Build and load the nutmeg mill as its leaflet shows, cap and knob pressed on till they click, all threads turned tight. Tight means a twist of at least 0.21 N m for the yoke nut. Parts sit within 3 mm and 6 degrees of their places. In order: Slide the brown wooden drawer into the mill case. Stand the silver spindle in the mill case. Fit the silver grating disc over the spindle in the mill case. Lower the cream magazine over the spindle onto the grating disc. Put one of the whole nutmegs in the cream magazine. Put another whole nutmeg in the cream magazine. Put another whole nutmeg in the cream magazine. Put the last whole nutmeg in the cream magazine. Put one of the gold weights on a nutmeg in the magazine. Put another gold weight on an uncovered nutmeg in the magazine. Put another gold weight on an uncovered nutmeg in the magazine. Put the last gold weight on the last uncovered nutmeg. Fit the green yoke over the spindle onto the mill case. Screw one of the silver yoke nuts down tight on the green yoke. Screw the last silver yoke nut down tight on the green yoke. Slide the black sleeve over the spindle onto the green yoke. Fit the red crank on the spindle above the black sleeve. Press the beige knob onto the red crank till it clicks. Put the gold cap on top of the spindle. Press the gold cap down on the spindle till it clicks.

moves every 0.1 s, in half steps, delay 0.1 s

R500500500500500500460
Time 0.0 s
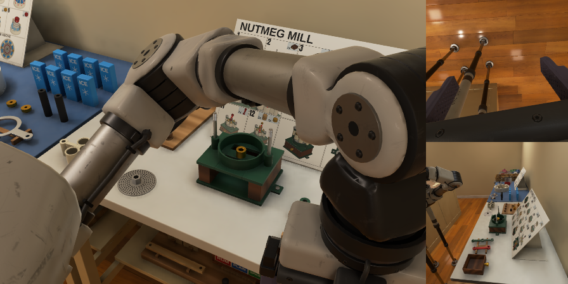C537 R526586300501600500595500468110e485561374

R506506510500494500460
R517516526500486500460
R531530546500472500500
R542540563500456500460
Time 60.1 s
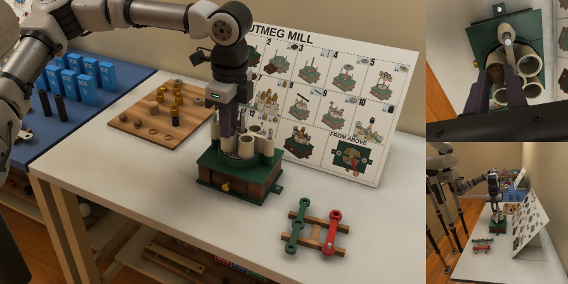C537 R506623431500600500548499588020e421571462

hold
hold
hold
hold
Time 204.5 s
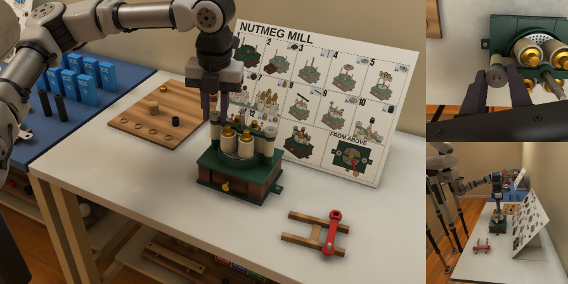C537 R499621441500600501596500472027e413579466

R500498500500534500500
R500498500500534500500
R500498500500534500500
R500498500500526500500
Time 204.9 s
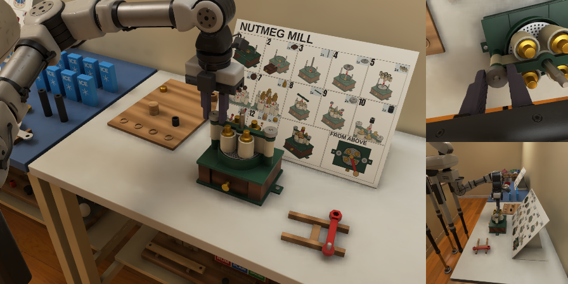C537 R499621441500600501586500449027e414580466

R500498500500518500500
R500500500500496500500
hold
hold
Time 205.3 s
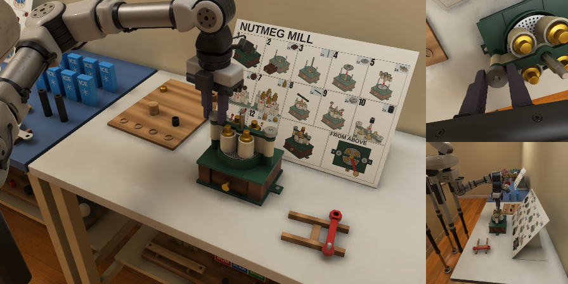C537 R499621441500600501583500444027e414580466

hold
hold
R500500500500506500500
R500500500500514500500
R500500500500514500500
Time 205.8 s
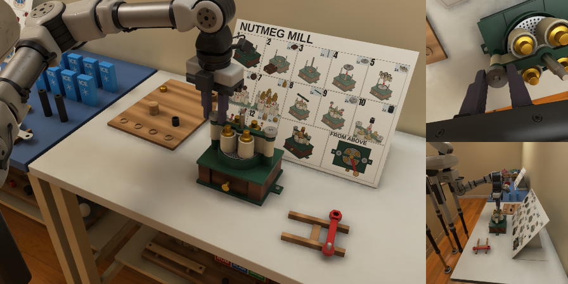C537 R499621441500600501581500441027e414581467

hold
hold
R500500500500504500512
hold
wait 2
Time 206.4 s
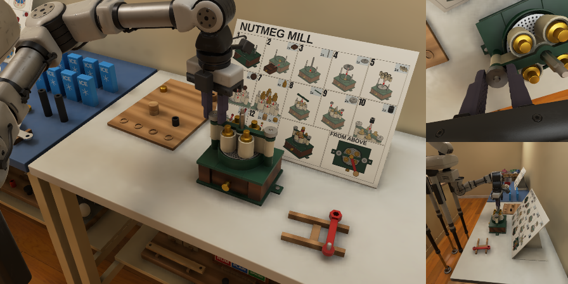C537 R499621441500600501579500439027e414581467

R500500500500502500500
hold
R500496500
R499478502
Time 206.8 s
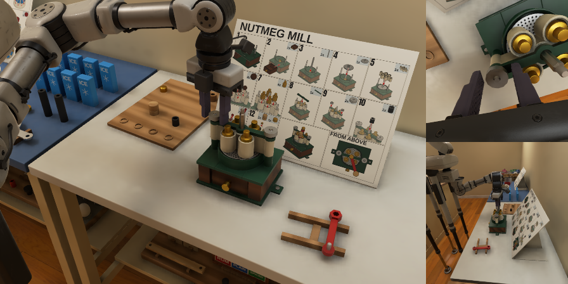C537 R499621441500600501579500438039e414581467

R496460507
R480458530e472460493
R466472555500498500500e450460494
R456506572
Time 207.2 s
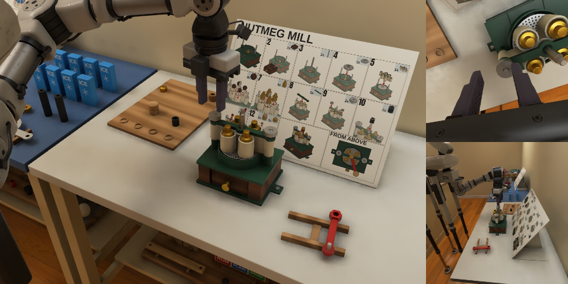C537 R495613447500600501579500439039e408574465

R454538577500498500500
R454556577500498500500
R453558574500498500500
R453558574500496500500
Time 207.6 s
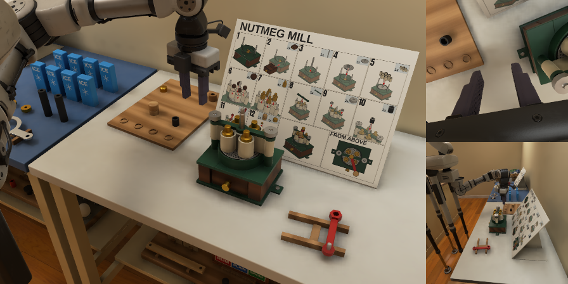C537 R485623464500600500580500440039e396581468

R455560575
R455558574
R457556567502498501500
R469550549
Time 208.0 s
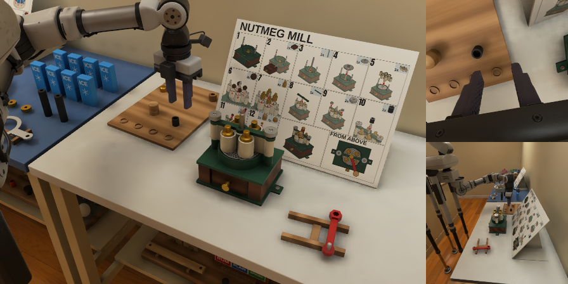C537 R475636480500600500581500442039e386589468

R483542529
R493526512
hold
hold
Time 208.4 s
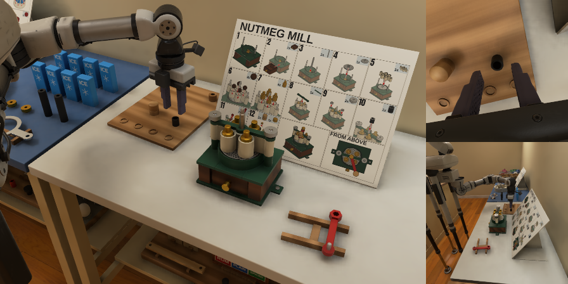C537 R473642484500600501581501442039e384592468

hold
R500518500
R500536500
R500542500
R500536500
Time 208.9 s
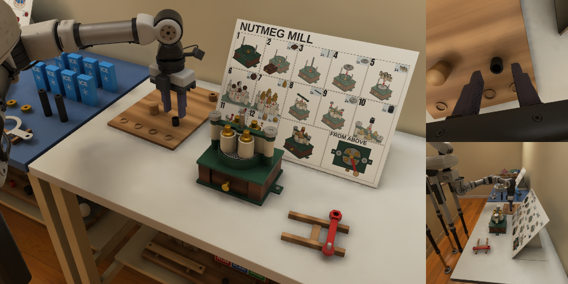C537 R473647484500600501581501442039e384595468

R500522500
hold
hold
hold
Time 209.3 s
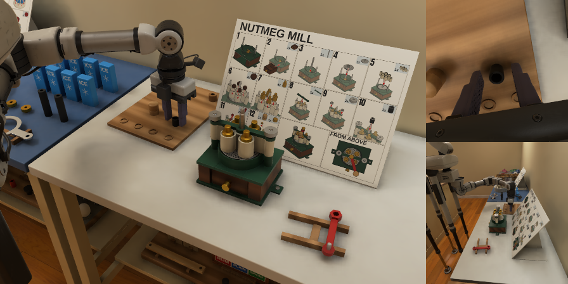C537 R473651484500600501581501442039e384596468

R500500500500500500462
hold
hold
hold
hold
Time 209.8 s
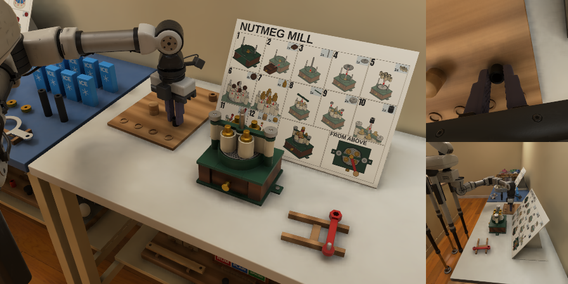C537 R473651484500600501581501442018e384596468

hold
R500488500
R501468498
R508446491
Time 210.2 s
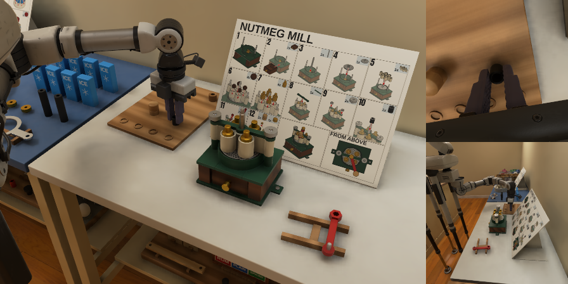C537 R473648484500600501581501442018e384594468

R517428478498498499500
R530420464
R541424448500498500500
R550434437500496500500
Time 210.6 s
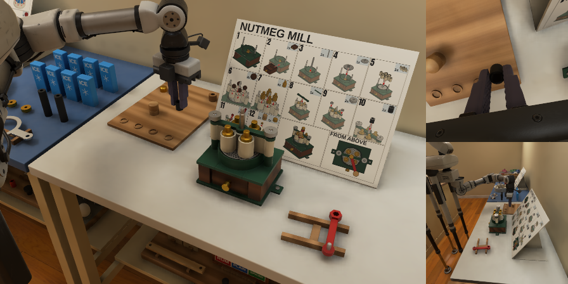C537 R479632476500600501582500443018e389586468

R555444432500494500500
R557448429500494500500
R557450429500494500500
R557448429500494500500
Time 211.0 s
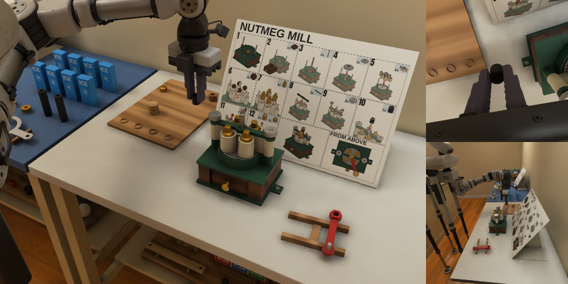C537 R491620460500600501585500447018e402578467

R557448429498494499500
R558450427498494499500
R560450428500494500500
R559454430500494500500
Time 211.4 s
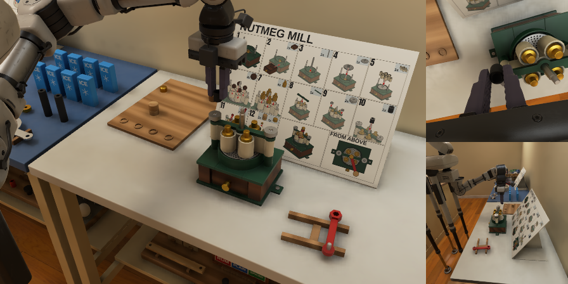C537 R504608444501600501587500451018e417570463

R555466432
R542492446500498500500
R523522472500498500500
R508530491
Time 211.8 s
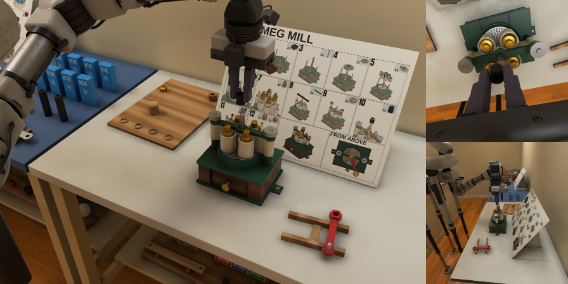C537 R513606433500600501588500453018e428568459

R500518500
hold
hold
hold
R500506500
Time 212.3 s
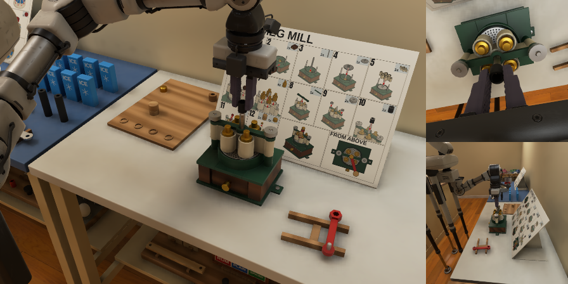C537 R513608433501600500588500453018e428569459

R500510500
R500512500
R500510500
R498510499
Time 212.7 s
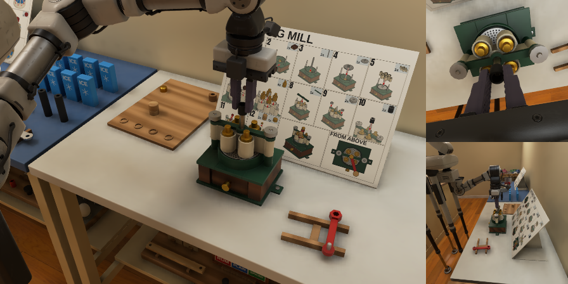C537 R513610433501600500588500453018e428570460

R498512499
R500512500
R502510501
R500510500
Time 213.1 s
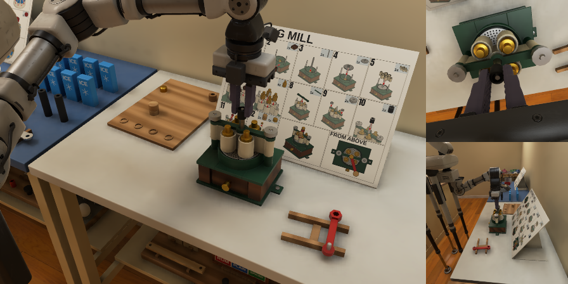C537 R513613433500600500588500453018e428571460

R500512500
R500512500
R500512500
R500512500
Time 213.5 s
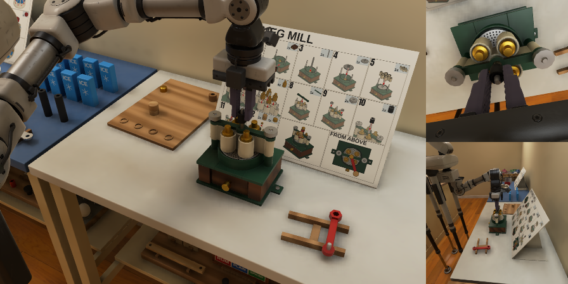C537 R513615433501600500588500453018e428572461

R500512500
R500510500
R500510500
hold
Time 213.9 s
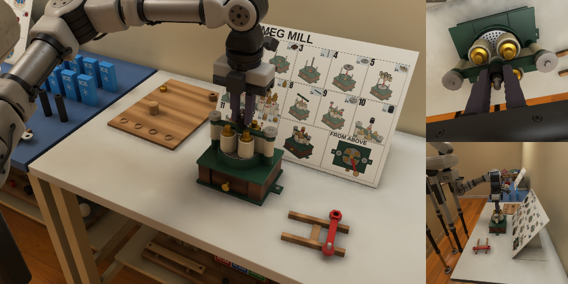C537 R513618433500600500588500453018e428573461

R500502500
hold
hold
R500500500500500500510
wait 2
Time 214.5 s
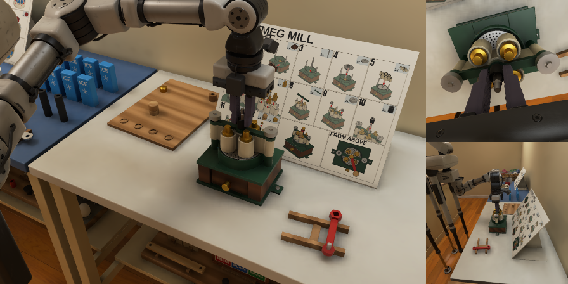C537 R513618433500600500588500453018e428573461

hold
hold
hold
R500494500
R501476498
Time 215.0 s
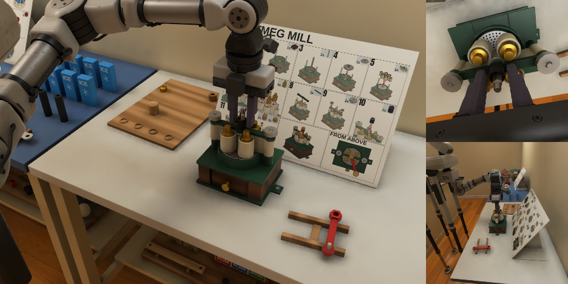C537 R513618433500600500588500453028e428573461

R507456495
R519440483
R535446467500498500500
R553476447500496500500
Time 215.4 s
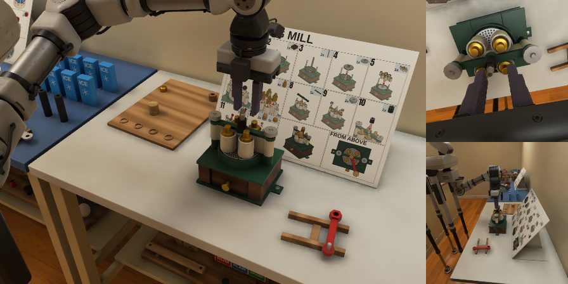C537 R517607429501600500588500453028e433568457

R564510437500494500500
R565534436501494498500
R564544437501494498500
R561548438500494500500
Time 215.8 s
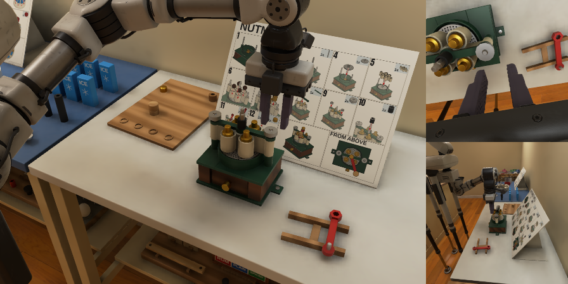C537 R531612415501600501590499457028e448570449

R563548439500494500500
R561548438498494499500
R561548438499494497500
R560550440501494498500
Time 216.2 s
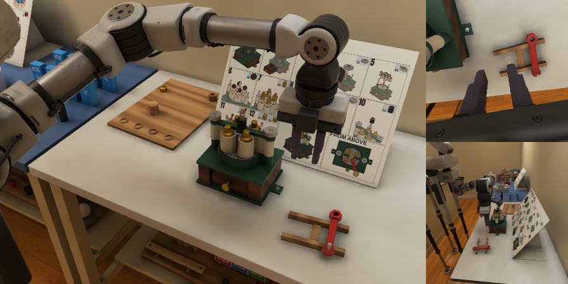C537 R545623402501600500592499461028e462575440

R558554443501496498500
R548562452500496500500
R533564466
R518558480
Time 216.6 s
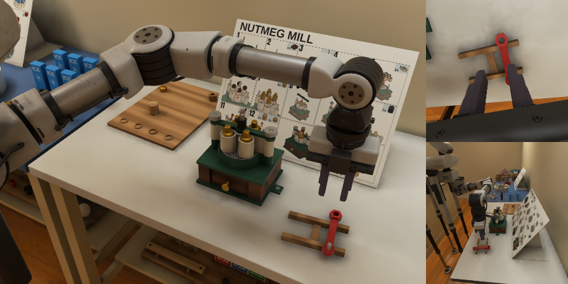C537 R555635392501600500593500464028e473582430

R508542491499500497500
R502520497
R500504500
hold
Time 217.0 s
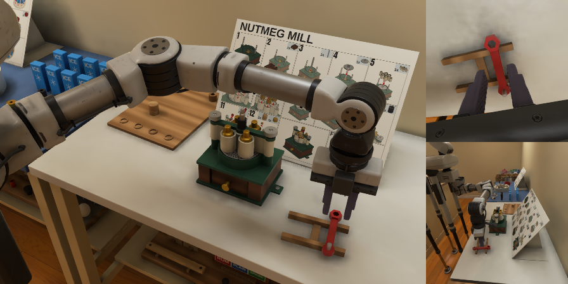C537 R556641390502600500593498464028e474585430

hold
R500512500
R500526500
R500540500
R499544502
